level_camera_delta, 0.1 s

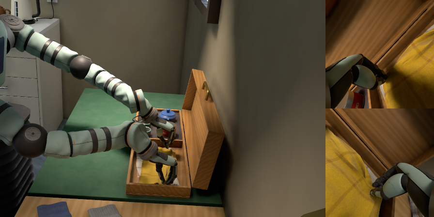R 66 671 975, 12 99 0, 99 -12 1, 2, tips 13 27 106, 18 43 106, 3 41 107. L 64 653 1173, 14 99 1, -99 14 -1, 0, tips 10 -39 102, 19 -41 105, 2 -43 105. Base. Camera 1483, 3 40 92, 100 -8 0

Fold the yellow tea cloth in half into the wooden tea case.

R500501500500500500498t501517495i499492497m500493496 L500500500t500501500i500500500m500501500 B500500500
